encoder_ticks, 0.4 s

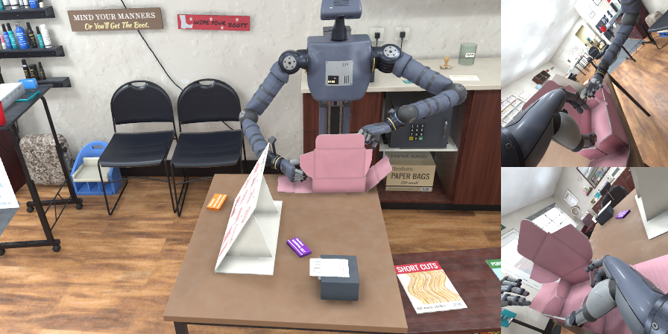R joints 11 40 -31 89 138 -34 -12, 516 -128 869, -5 100 -7, 100 5 -4, 65, tips 17 -10 123, 16 97 125, 6 43 75, -10 40 67, -22 39 60. L joints 52 56 -65 114 102 -36 -49, 468 79 938, 21 -38 -90, -10 91 -41, 48, tips 15 -15 124, 24 -78 126, 6 -78 125, -10 -40 66, -22 -39 60. Torso joints 690. Base. Camera 2164 -158 1828, -86 -12 -49, -10 99 -6
2175,2505,1700,3056,3614,1666,1916,65,17,-10,123,16,97,125,6,43,75,-10,40,67,-22,39,60,2637,2682,1309,3343,3208,1637,1495,48,15,-15,124,24,-78,126,6,-78,125,-10,-40,66,-22,-39,60,690,0,0,2048

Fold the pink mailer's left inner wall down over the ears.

2174,2498,1702,3041,3611,1659,1903,62,2,-6,122,13,99,124,6,43,75,-10,40,67,-21,39,60,2590,2602,1440,3071,3512,1425,1215,48,15,-15,125,23,-78,126,6,-78,125,-10,-40,66,-21,-39,60,689,0,0,2048
